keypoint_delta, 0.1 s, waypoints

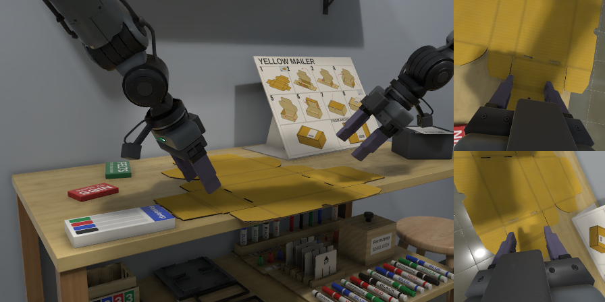R 263 170 886, -62 76 19, -25 -43 87, 60. L -46 211 758, 39 86 32, 55 6 -83, 65. Base. Camera 254, 0 21 98, 100 0 0

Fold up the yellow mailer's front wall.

R519515392474483542490457530 L504525489522486493518494503 B500501500
